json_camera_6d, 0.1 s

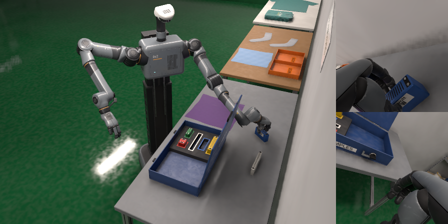R -313 125 1693, 3 81 59, 55 47 -69, 44, tips 17 16 123, 26 77 125, 6 77 124, -13 40 67. L 604 121 1830, 3 68 73, -91 32 -26, 23, tips 17 -26 123, 25 -66 124, 6 -66 124, -13 -40 64. Base. Camera 1237, -2 -81 -59
{"right": {"position": [-0.313, 0.125, 1.693], "rotation": [0.835, -0.345, 0.429, 0.549, 0.474, -0.688], "gripper": 0.044, "thumb": [0.017, 0.016, 0.123], "index": [0.026, 0.077, 0.125], "middle": [0.006, 0.077, 0.124], "ring": [-0.013, 0.040, 0.067]}, "left": {"position": [0.604, 0.121, 1.830], "rotation": [0.414, 0.657, -0.631, -0.910, 0.323, -0.261], "gripper": 0.023, "thumb": [0.017, -0.026, 0.123], "index": [0.025, -0.066, 0.124], "middle": [0.006, -0.066, 0.124], "ring": [-0.013, -0.040, 0.064]}, "base": [0.000, 0.000, 0.000]}

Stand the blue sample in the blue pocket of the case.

{"right": {"position": [-0.314, 0.125, 1.693], "rotation": [0.835, -0.345, 0.429, 0.549, 0.474, -0.688], "gripper": 0.044, "thumb": [0.017, 0.016, 0.123], "index": [0.026, 0.077, 0.126], "middle": [0.006, 0.077, 0.124], "ring": [-0.013, 0.040, 0.067]}, "left": {"position": [0.604, 0.111, 1.822], "rotation": [0.414, 0.656, -0.631, -0.910, 0.323, -0.261], "gripper": 0.008, "thumb": [0.019, -0.050, 0.115], "index": [0.024, -0.053, 0.120], "middle": [0.006, -0.054, 0.119], "ring": [-0.013, -0.040, 0.061]}, "base": [0.000, 0.000, 0.000]}
